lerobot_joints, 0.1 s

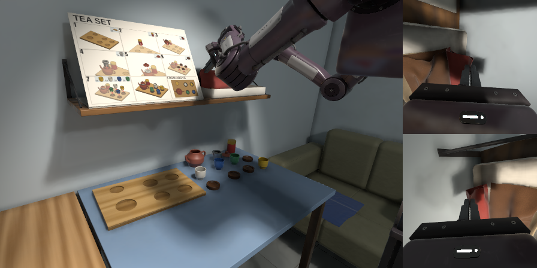R joints 35 10 -10 90 -20 -71 -59, 725 -190 470, 77 0 -64, -64 0 -77, 2. L joints 51 5 -41 78 -15 -74 -34, 725 5 470, 77 0 -64, 64 0 77, 2. Torso joints 930. Base. Camera -100 686 502, 74 -60 -31, -62 -79 5
{"right_j1.pos": 34.5, "right_j2.pos": 9.6, "right_j3.pos": -9.9, "right_j4.pos": 90.2, "right_j5.pos": -20.2, "right_j6.pos": -71.5, "right_j7.pos": -58.7, "right_grip.pos": 2, "left_j1.pos": 50.6, "left_j2.pos": 5.3, "left_j3.pos": -41.4, "left_j4.pos": 77.6, "left_j5.pos": -15.1, "left_j6.pos": -73.6, "left_j7.pos": -33.8, "left_grip.pos": 2, "t1.pos": 930.4, "forward.pos": 0.0, "left.pos": 0.0, "turn_left.pos": 0.0}

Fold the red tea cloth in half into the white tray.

{"right_j1.pos": 32.0, "right_j2.pos": 10.2, "right_j3.pos": -9.8, "right_j4.pos": 92.5, "right_j5.pos": -20.2, "right_j6.pos": -71.3, "right_j7.pos": -58.3, "right_grip.pos": 0, "left_j1.pos": 48.9, "left_j2.pos": 6.0, "left_j3.pos": -42.0, "left_j4.pos": 79.8, "left_j5.pos": -15.0, "left_j6.pos": -74.5, "left_j7.pos": -33.3, "left_grip.pos": 0, "t1.pos": 930.4, "forward.pos": 0.0, "left.pos": 0.0, "turn_left.pos": 0.0}
